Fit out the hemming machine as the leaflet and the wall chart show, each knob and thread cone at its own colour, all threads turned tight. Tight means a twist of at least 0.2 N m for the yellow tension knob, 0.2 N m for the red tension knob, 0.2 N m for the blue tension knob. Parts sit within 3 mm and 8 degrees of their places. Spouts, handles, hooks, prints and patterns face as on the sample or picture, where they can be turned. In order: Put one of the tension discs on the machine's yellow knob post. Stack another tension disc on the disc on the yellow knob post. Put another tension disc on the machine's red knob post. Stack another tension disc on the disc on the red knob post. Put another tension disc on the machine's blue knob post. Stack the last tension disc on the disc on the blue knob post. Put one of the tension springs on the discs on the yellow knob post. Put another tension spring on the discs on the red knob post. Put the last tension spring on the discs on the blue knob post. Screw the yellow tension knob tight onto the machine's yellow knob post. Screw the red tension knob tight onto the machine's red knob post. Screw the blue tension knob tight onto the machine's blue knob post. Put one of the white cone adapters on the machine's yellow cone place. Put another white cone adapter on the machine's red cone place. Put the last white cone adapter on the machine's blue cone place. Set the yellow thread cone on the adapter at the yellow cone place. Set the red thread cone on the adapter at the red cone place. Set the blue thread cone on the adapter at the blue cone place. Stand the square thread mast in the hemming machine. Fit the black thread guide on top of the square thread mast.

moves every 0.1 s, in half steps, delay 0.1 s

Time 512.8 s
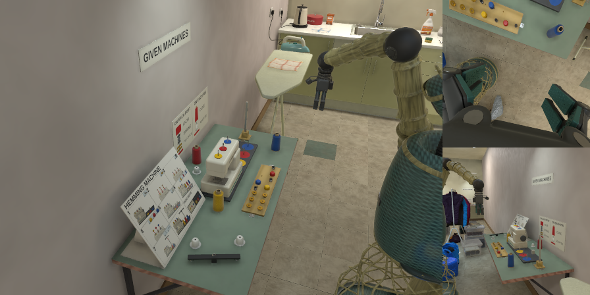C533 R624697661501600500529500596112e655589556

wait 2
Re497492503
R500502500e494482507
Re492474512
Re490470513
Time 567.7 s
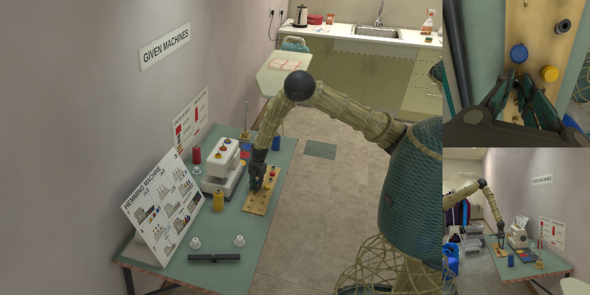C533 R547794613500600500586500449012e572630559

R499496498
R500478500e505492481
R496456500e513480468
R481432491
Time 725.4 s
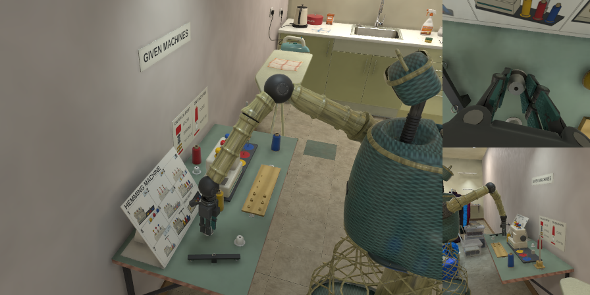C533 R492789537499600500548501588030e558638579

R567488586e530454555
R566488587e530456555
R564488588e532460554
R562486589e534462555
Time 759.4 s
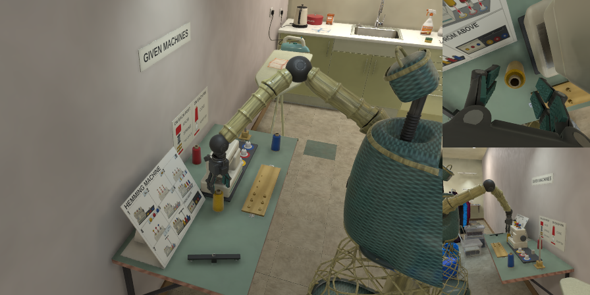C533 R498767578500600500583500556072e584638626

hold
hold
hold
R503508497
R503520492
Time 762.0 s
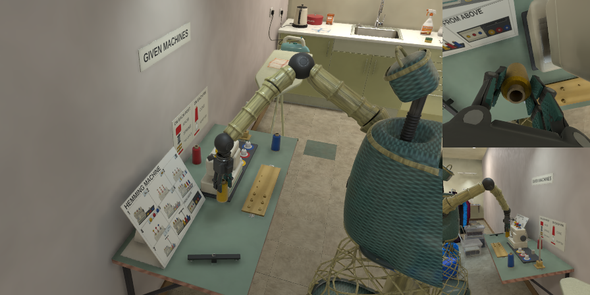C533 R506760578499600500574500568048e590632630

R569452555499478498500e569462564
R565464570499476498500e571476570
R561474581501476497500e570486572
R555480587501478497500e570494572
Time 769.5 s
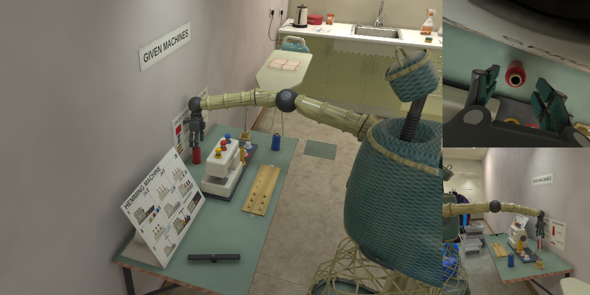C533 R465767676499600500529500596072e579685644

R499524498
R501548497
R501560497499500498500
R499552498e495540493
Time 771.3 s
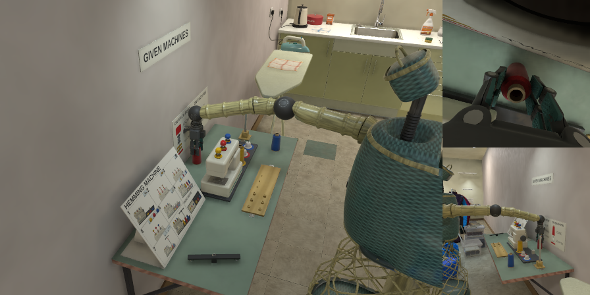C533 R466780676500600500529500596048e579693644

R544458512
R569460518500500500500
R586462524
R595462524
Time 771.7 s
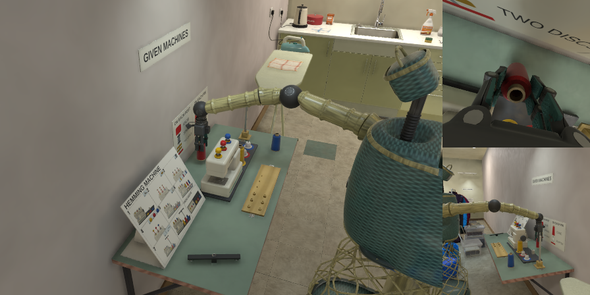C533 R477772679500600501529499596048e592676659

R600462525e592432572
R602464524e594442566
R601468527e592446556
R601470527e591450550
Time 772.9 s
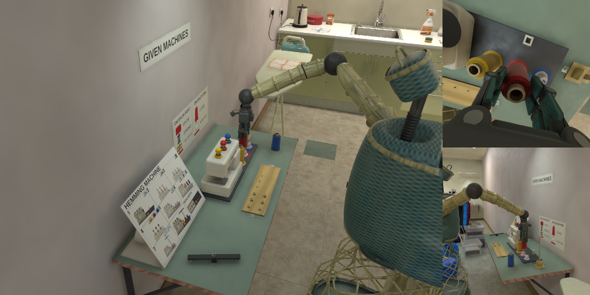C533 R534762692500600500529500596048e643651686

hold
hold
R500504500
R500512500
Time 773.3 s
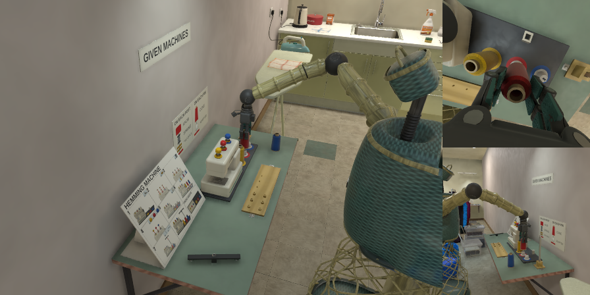C533 R535762692500600500529500596048e643652686

R500516500
R499520498
R499532498
R499544498e488522503
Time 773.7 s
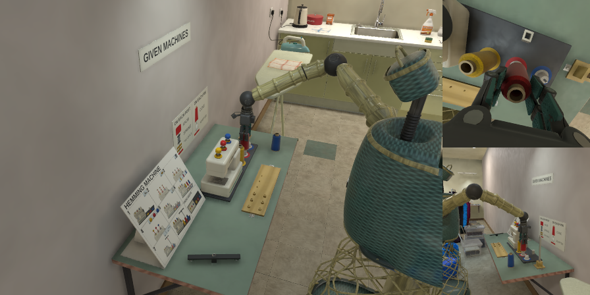C533 R535766692500600500529500596048e641654686

R499544498e489524505
R500536500e493518503
R500518500e496508502
Re498504501
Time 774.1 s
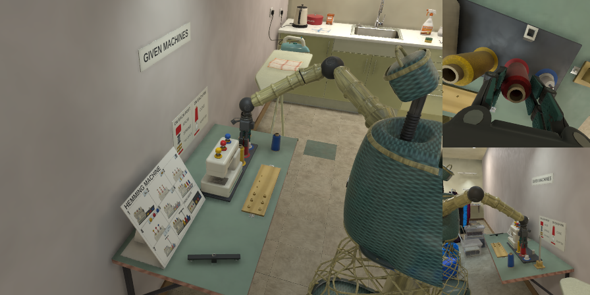C533 R535774692500600499529500596048e640657687

hold
R499504498500500500500
hold
R499504498500500500513
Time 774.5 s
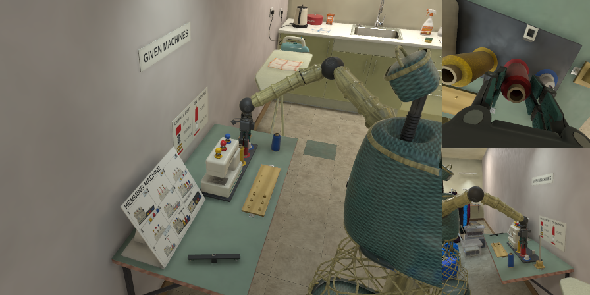C533 R535774692500600500529500596048e640657687

R500502500
R500496500
R502490499
R501486497
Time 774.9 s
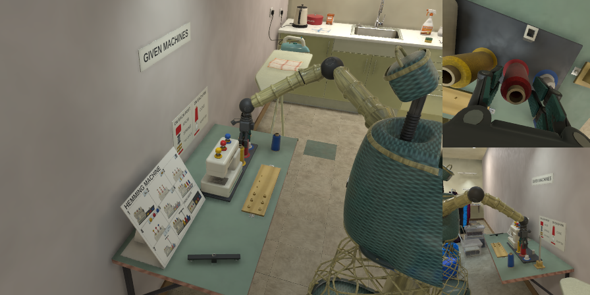C533 R535775692500600500529500596061e640657687

R499472498
R499456498
R502442499e516476497
R508438499e522476499
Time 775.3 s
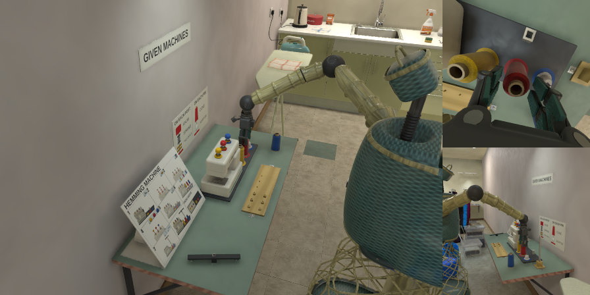C533 R535768692500600500529500596061e642653686

R526454504e537480506
R550478511500500500511e551486513
R576492524e572494521
R589494536e588496523
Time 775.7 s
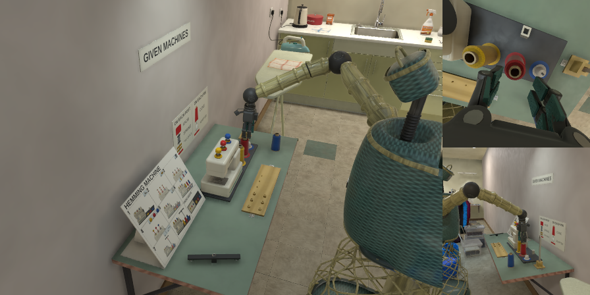C533 R542760694500600500529500596070e654650689

R595500544e593506523
R593504549e592512522
R592510552e589520521
R590516553501500497500e586522518
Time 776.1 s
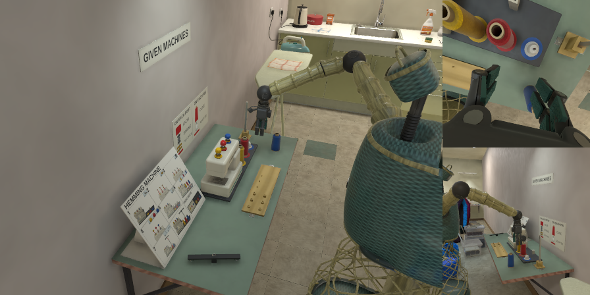C533 R563760704499600500529500596072e675652694

R588522547e580526514
R581526542e574524510
R565524531e560524507
R545518520
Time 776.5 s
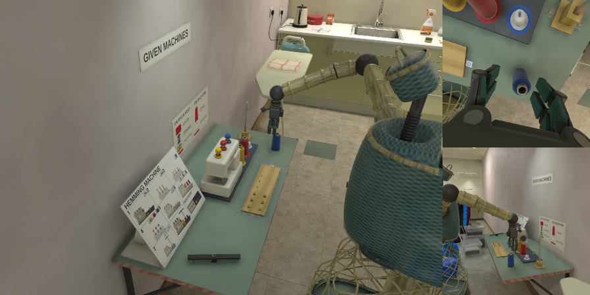C533 R581765714500600500529500596072e691658696

R521508508
R504502500
hold
hold
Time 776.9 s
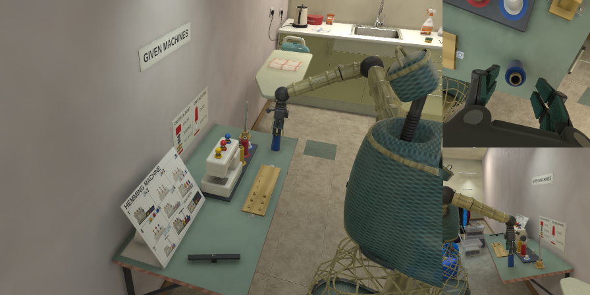C533 R585767716500600500529500596072e693659697

R501522497
R500548496
R498558496
R497552499e485520506
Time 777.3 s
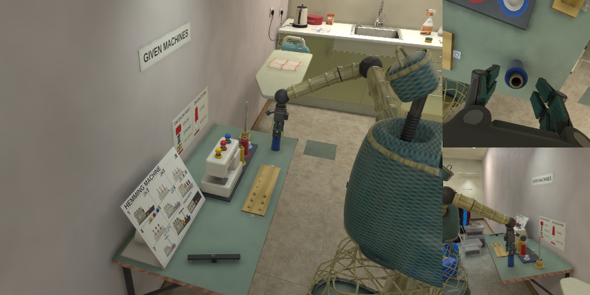C533 R586774715501600500529500596072e690660697

R499534498
R502514499
R499502498
hold
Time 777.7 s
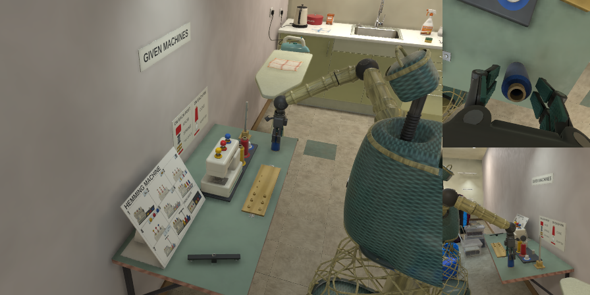C533 R586780715500600500529500596072e689663698

hold
R500498500500500500470
hold
hold
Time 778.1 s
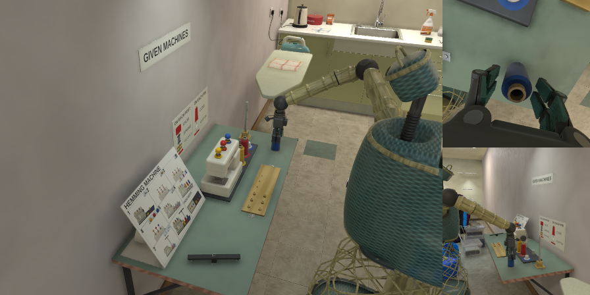C533 R585780715500600500529500596060e688663698

hold
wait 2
R499496498
R497484497
R488470498
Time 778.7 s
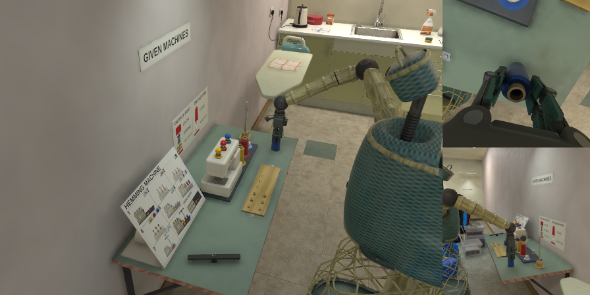C533 R585780715500600500529500596049e689662698

R463466496
R440466493
R423460492e435480491
R415446495e434480489
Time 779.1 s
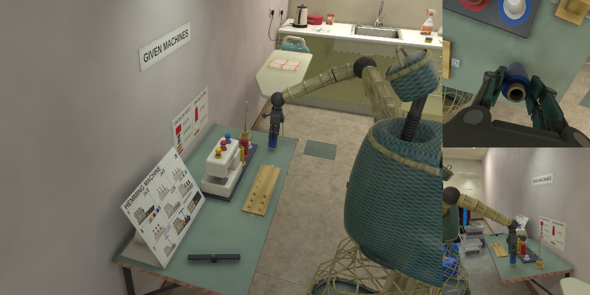C533 R576773715501600500529500596049e679658696

R413442494501500502500e431478486
R410446493e426480484
R406464494e416490482
R408482498e412500481
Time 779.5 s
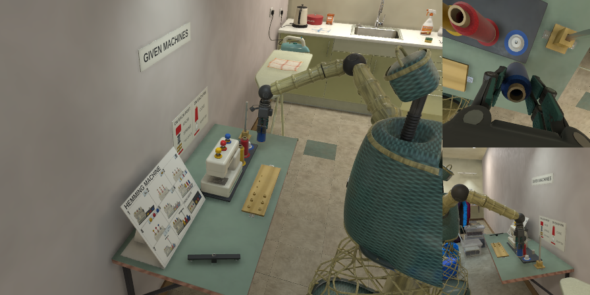C533 R557762714500600500529500596049e662654693

R426498499
R450506500
R478506499
hold
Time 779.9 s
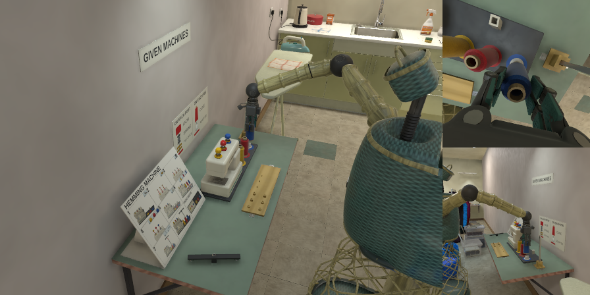C533 R542762714500600500529500596049e650655690

hold
hold
R500504500
R501512502
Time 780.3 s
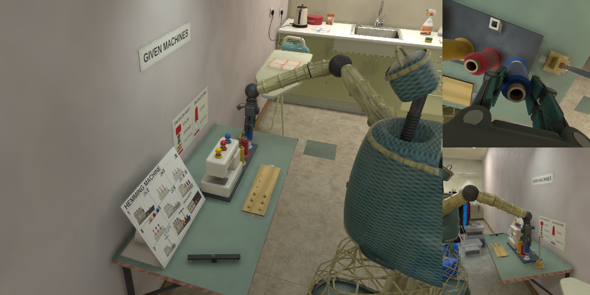C533 R542762714500600500529500596049e650656690

R501516502
R500518500
R499530498
R499544498e492526506
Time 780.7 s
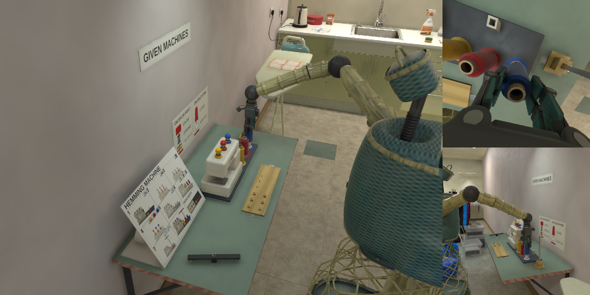C533 R542766714500600500529500596049e649658690

R500546500
R502536499
R501516497
R500504496
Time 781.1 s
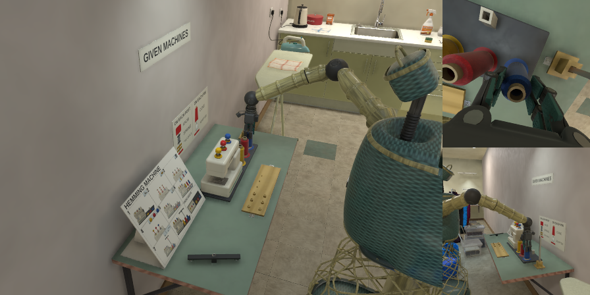C533 R543775714500600500529500596049e647662691

hold
hold
R500502500500500500512
R499500498
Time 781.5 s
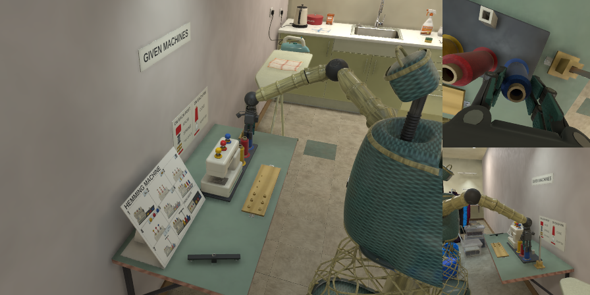C533 R543775714500600500529500596049e647662691

R499496498
R501488497
R502470499
R502454499
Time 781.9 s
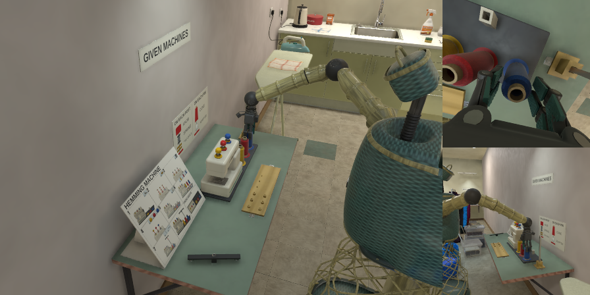C533 R543773714500600500529500596061e648660691

R500434500500496500500
R500422504499492498500e519478498
R502416519499480498500
R503420533500470500471
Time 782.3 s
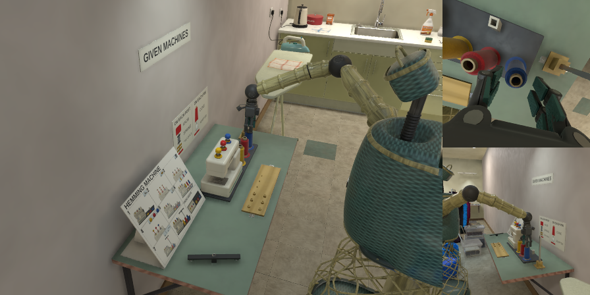C533 R543759715500600500524500597061e652655690

R502422540500466500500
R503424542500464500500
R499426544500464500500e504496500
R499430548502464499500e497498499
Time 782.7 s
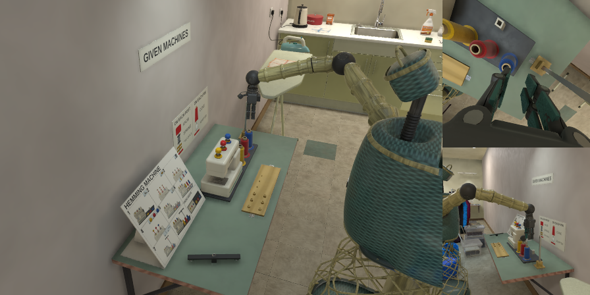C533 R543742724500600500498500600032e654652690

R497438558502464499500e488500497
R493448566500464500500e474506496
R487468571500466500500e463520496
R485490572502468499500
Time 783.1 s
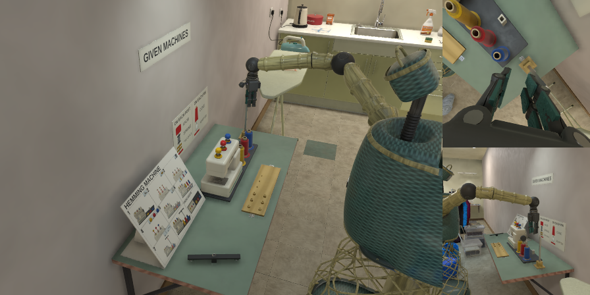C533 R542729738500600499472501596032e650654689

R486508558502474499500
R489512540503482501500
R494506518503490501500
R497500503
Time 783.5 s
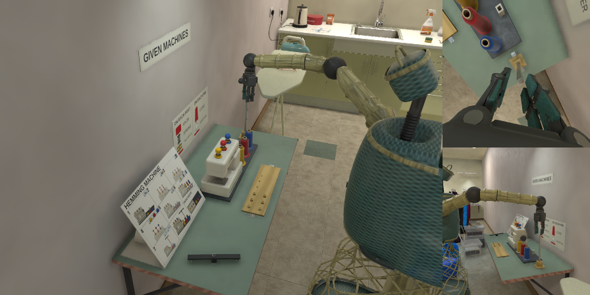C533 R540730749500600499456501590032e643659689

hold
hold
hold
hold
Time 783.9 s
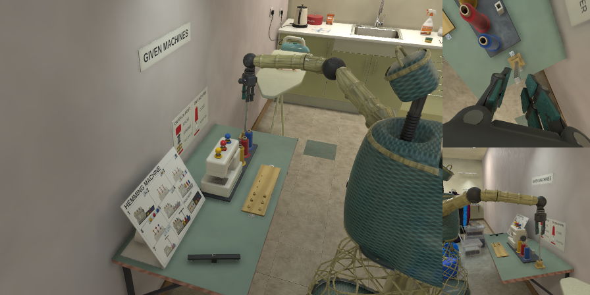C533 R539731750500600500455500589032e642659689

hold
hold
R502520499
R503542501
R501552502
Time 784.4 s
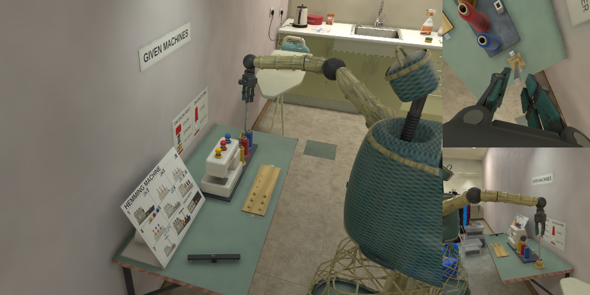C533 R540735750500600500455500589032e642661689

R500550500
R499550498e499526507
R499550498e499528507
R500552500
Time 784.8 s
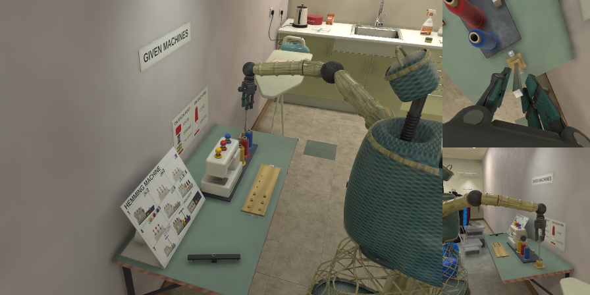C533 R539746750500600500455500589032e642666690

R500548500
R501530497
R501512497
hold
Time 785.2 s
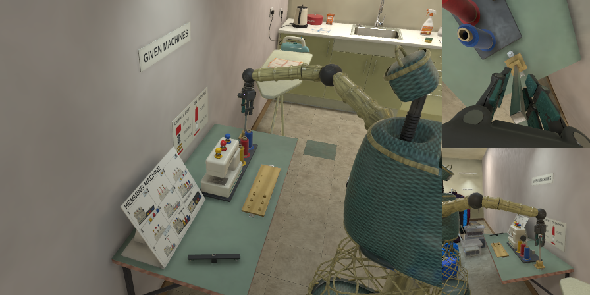C533 R540754750500600500455500589032e641669691

hold
R499500498500500500468
hold
hold
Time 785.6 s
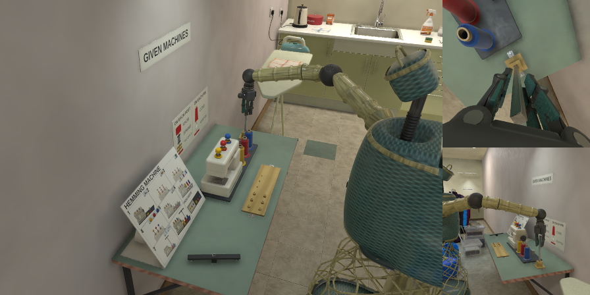C533 R540754750500600500455500589008e641669691

hold
R499494498
R501476497
R501458497
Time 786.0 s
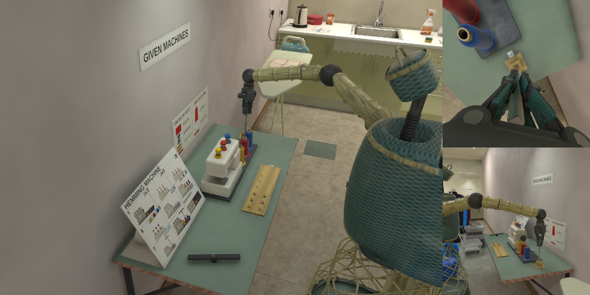C533 R540752750500600500455500589007e641668691

R501444497
R498440494
R488460477e503484497
R476488454
